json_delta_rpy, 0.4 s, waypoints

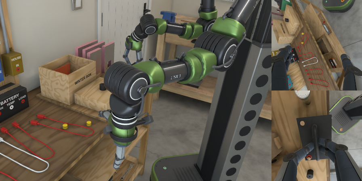R 390 -230 139, 0 0 -100, -76 65 0, 7, tips 0 -14 145, 12 11 146, -12 10 147. L 606 412 191, 10 -64 -76, -12 76 -64, 126, tips 0 75 145, 12 -74 147, -12 -74 147. Base. Camera 705 964 642, -25 -85 -47, -97 24 7

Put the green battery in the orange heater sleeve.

{"right": {"position": {"x": 0.5, "y": -0.7, "z": 4.0}, "rotation": {"roll": 0.0, "pitch": -0.2, "yaw": 0.7}, "grip": 0.00, "thumb": {"thumb_x": 0.0, "thumb_y": 30.0, "thumb_z": -18.0}, "index": {"index_x": 0.0, "index_y": -23.0, "index_z": -12.0}, "middle": {"middle_x": 0.0, "middle_y": -23.0, "middle_z": -12.0}}, "left": {"position": {"x": -0.5, "y": -0.4, "z": 0.5}}, "base": {"forward": 0.1, "left": 0.1, "turn_left": 0.0}}
